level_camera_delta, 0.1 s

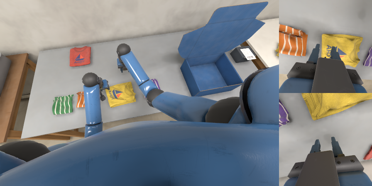R -106 701 494, -8 99 12, -99 -6 -15, 40. L -241 701 341, 0 96 26, 98 -5 20, 40. Base. Camera 1594, 0 92 40, 100 0 0

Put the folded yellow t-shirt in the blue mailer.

R496500497500499499510 L500500496500500500510 B500500500
